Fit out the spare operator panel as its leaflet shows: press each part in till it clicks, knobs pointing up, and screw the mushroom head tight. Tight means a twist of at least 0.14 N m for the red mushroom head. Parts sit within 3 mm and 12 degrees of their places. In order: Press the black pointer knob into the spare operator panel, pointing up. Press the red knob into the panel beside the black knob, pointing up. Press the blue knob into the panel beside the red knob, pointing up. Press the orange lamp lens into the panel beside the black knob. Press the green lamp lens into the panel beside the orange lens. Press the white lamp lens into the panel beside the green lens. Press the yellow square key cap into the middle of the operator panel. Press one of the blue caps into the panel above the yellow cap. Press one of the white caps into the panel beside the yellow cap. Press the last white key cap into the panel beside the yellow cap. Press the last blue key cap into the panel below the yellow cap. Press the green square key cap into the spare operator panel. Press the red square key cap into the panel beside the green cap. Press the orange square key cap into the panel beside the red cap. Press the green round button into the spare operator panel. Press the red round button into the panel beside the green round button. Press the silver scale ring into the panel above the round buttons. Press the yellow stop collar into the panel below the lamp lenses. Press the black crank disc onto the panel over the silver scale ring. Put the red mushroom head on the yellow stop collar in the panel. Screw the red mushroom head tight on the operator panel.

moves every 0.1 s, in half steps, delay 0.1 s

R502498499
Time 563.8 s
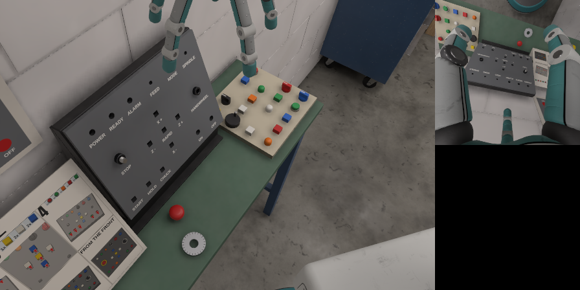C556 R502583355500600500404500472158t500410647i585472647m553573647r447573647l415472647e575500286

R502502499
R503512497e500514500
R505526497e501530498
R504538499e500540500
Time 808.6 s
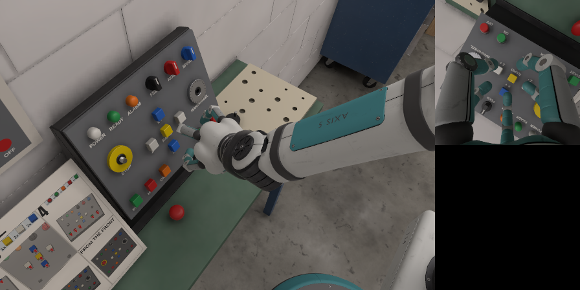C556 R500653357465571562408486464058t500463646i535489646m521530646r478530646l465489646e584534290

R545512554476530497500
R545514556476528497500
R542516557476528497500
R540518557475528499500
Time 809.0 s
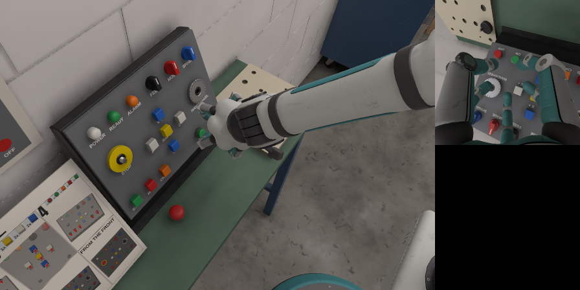C556 R509657369480582554402484487058t500463646i535489646m521530646r478530646l465489646e583534295

R540518559475528501500
R539518561475528501500
R537522562475526501500
R534526563473526501500
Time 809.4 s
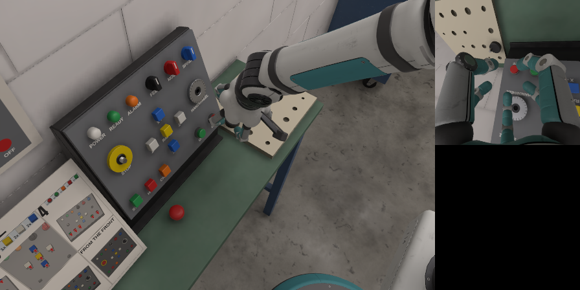C556 R519662383491592539402484514058t500463646i535489646m521530646r478530646l465489646e580539307

R531528567472526503500
R526530570472524503500
R522536570472522503500
R514544570472522505500
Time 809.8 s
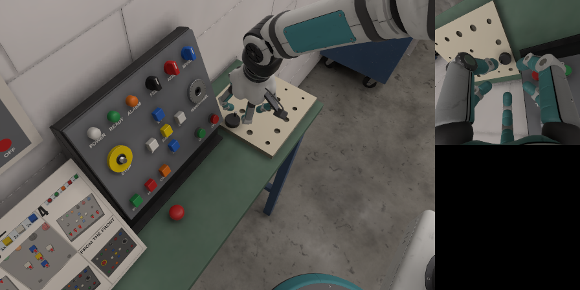C556 R524668396495597522406488533058t500463646i535489646m521530646r478530646l465489646e577545318

R502554567472522505500
R490564559472522505500
R475572539472518503500
R470572519479514502500
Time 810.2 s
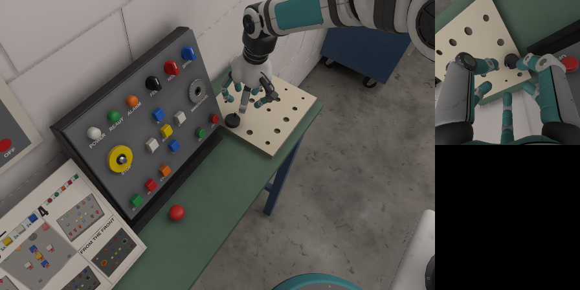C556 R524680410494600500414495550058t500463646i535489646m521530646r478530646l465489646e572561337

R478560504489508503500
R488540497495504503500
R497518495
hold
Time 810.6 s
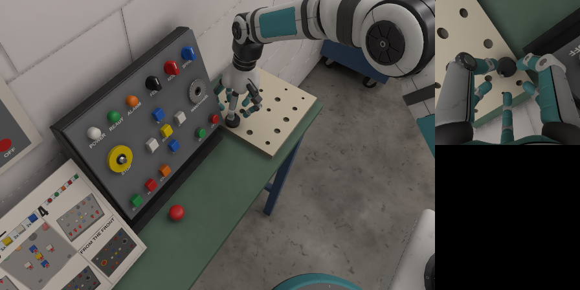C556 R519693412493599489418500557058t500463646i535489646m521530646r478530646l465489646e568574346

hold
hold
hold
R501514498
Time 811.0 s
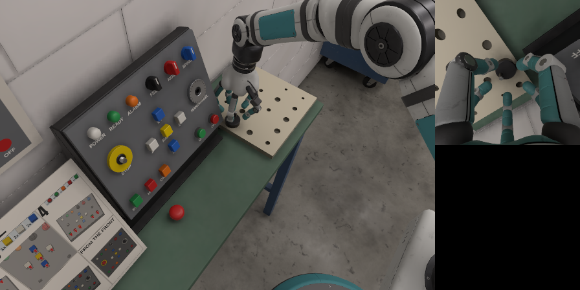C556 R519694412492599489418500557058t500463646i535489646m521530646r478530646l465489646e568575346

R501532498
R500540500
R500538500
R501528498
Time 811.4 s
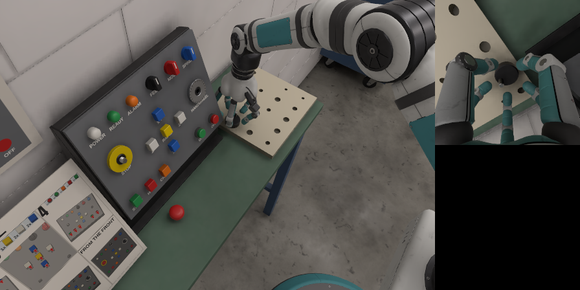C556 R519701412492599489418500557058t500463646i535489646m521530646r478530646l465489646e567578348

R501518498
hold
hold
Rt500500501m501500501
Rl499500501
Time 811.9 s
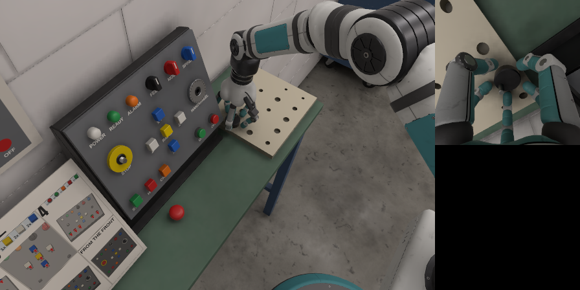C556 R519705412492599490418500557058t500463647i535489646m522530647r478530646l465489646e566581349

Ri499500500m500499500r501499500l500500501
Rt500504500i496501501m497496500r503496501l504501501
Rt500506500i493502501r505494501l507502501
Ri496502500m497496500r503496500l505501500
Rt500505500i495502500m497496500r503495500l505502500
Rt500505500i496501500m497496500l504501500
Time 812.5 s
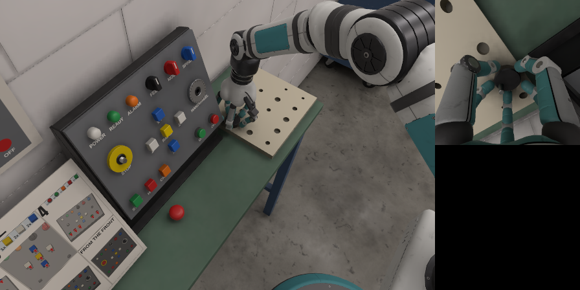C556 R519705412492599490418500557048t500468647i530490647m519526647r482525647l470490647e566581349

Rt500504498i494502498m497496498r504495498l505502498
Rt500508496i488504494m493491495r508490494l511503495
Rt500512494i482506491m490486492r511485491l517505492
R502498499r511485491l517505492
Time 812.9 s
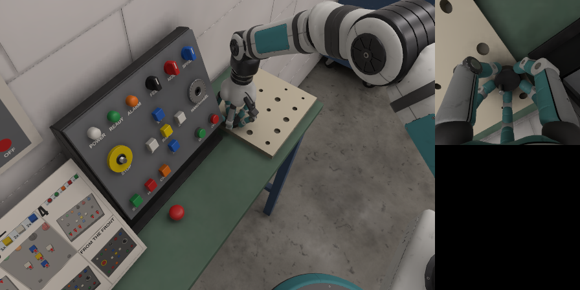C556 R519705412492599489418500557042t500471646i528491647m517523646r483523647l473491646e566581349

hold
Ri482505492
hold
R501494498
R501478498501500502500
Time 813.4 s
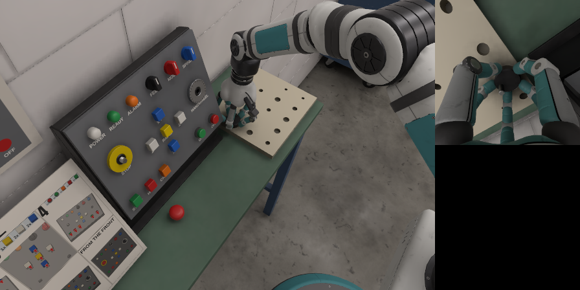C556 R519705412492599489418500557040t500472646i527492646m517523646r484522646l474491646e566581349

R502460499503498505500
R507450496506498514500
R512446493508498525500
R515444492510498532500
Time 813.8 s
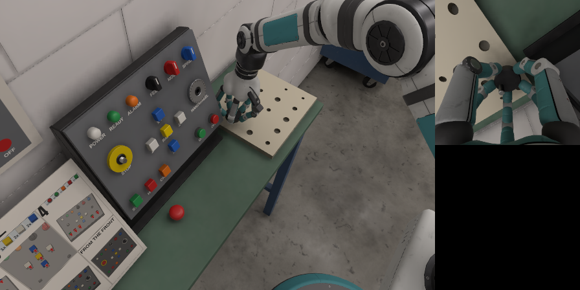C556 R519697411484599493417491556040t500472646i527491646m517523646r484522646l474491646e568574346

R513444489511498534500
R512446487514500533500
R511448484514500533500
R509450482514502533500
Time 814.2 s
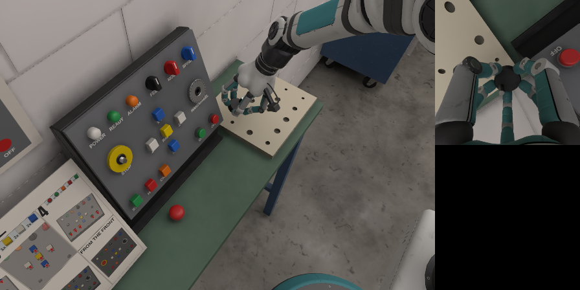C556 R521683409458591502423463553040t500472646i527491646m517523646r484522646l474491646e580558339

R505452481516502533500
R502452478516502531500
R501450475516504531500
R499450473519504530500
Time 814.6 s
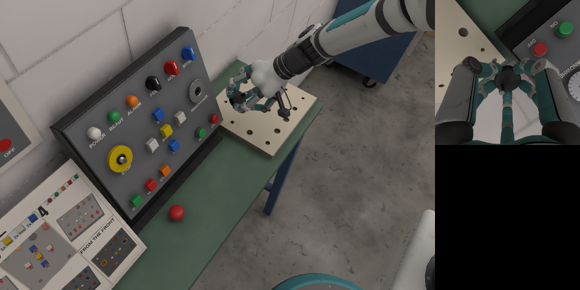C556 R521674405440579512434443549040t500472646i527491646m517523646r484522646l474491646e585552334

R494450469521506529500
R489452466523506529500
R483452462524506527500
R474452458527508524500
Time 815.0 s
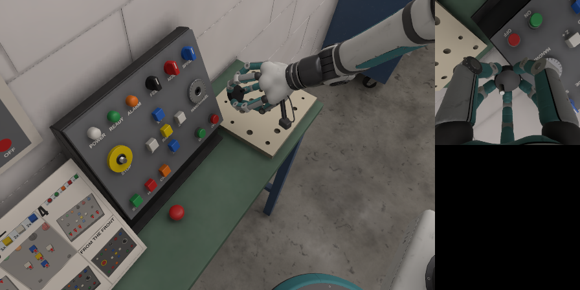C556 R519663399426561527451423541040t500472646i527491646m517523646r484522646l474491646e589545325

R467454454529508523500
R459462453528508518500
R451472461525508513500
R453488476518506509500i482504491
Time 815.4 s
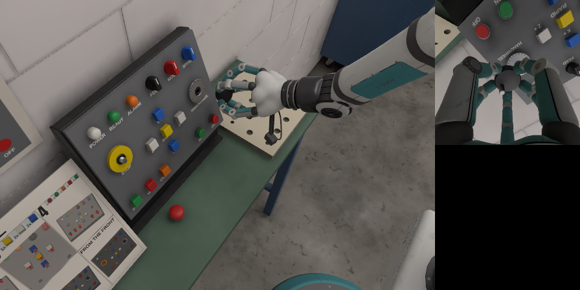C556 R509653389420541544466409524040t500472646i527491646m517522646r484522646l474491646e586540316

R460500493511502505500
R479502502
hold
hold
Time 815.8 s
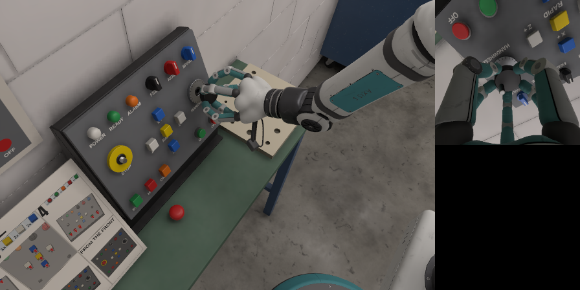C556 R503654388420537546468407520040t500471646i527491646m517522646r484522646l474491646e582542317

hold
R495502503
R490504508
R487506509
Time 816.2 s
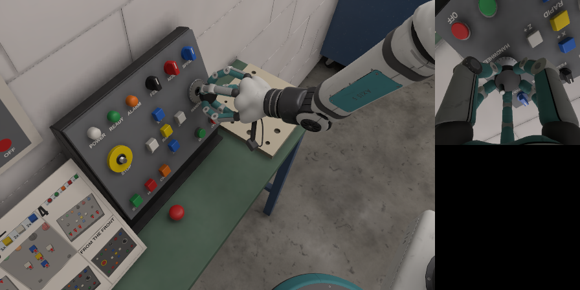C556 R502654389420537546468407520040t500471646i527491646m517522646r484522646l474491646e581543318

R489504509
R492502506
R493502504
R492502506
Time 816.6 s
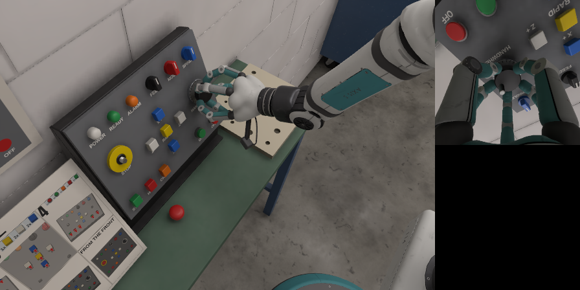C556 R500655391420537546468407520040t500471646i527491646m517522646r484522646l474491646e580544319

R492502506500502500500
R492504506m491487493r510487493
R492504508
R494502507
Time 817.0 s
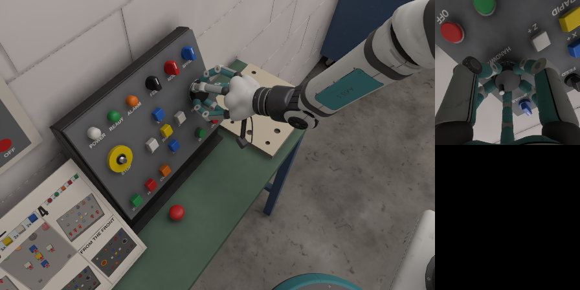C556 R498656392420537547469407520040t500471646i527491646m517522646r484522646l474491646e578545320

R494502507
R494502507
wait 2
R499500502
R502498499
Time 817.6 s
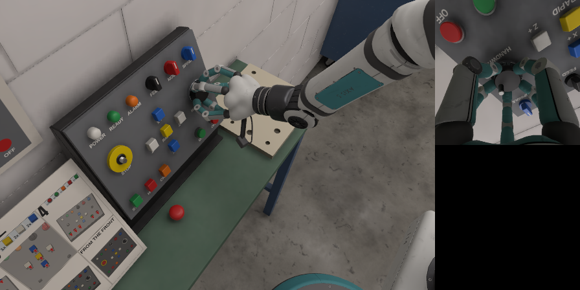C556 R498656392420537546469407520040t500472646i527491645m517522645r484522646l474491646e578546321

R502498499
R502498499
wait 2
Rt500506498i491502497m496493497r506493497l509503496
Rt500499500i499500500m500499500r500499500l501500500
Ri501500500m500501500r500501500l499500500
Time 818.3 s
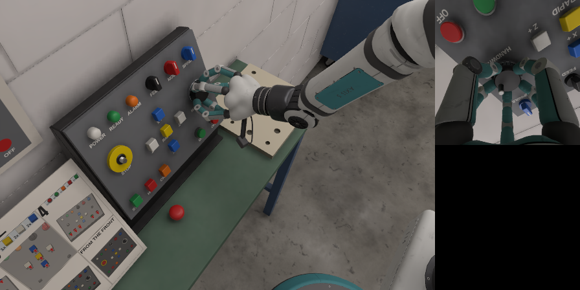C556 R498656392420537546469407520041t500471646i527491646m517523646r483522647l473491646e578545320

Rm500501500r500501500
Rt500500499i501500500m501501500l500500499
Rt500499500r500501500l499500500
Rt500497500i503499500m502502500r498502499l498499500
Rr498502499
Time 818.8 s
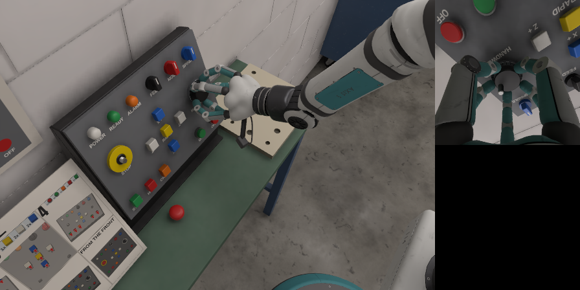C556 R498656392420537547469407520046t500468646i529491646m518525646r482524647l471490646e578545320

R502498501t500499500l498499500
Rt500499500m501501500r499502500l498499500
Rm501501500r499502500
Ri501499501
Rm501501501l499500500
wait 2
